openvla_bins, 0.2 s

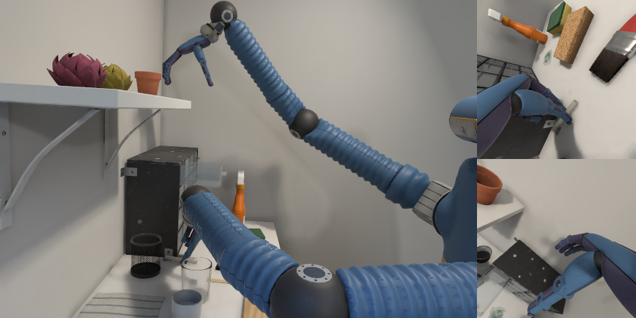R -158 -247 1104, -6 99 14, -100 -6 1, 116, tips 15 -27 139, 23 111 142, 6 111 142, -11 111 137. L -159 296 1045, -39 90 20, -21 12 -97, 3, tips 16 -22 145, 16 -43 142, 6 -37 77, -9 -32 65. Camera 1315, 6 -99 -14

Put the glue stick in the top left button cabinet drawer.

128 128 128 128 128 128 255 128 128 128 128 128 128 128 128 128 128 128 128 130 123 127 128 128 128 0 128 128 128 128 128 128 129 128 127 128 128 127
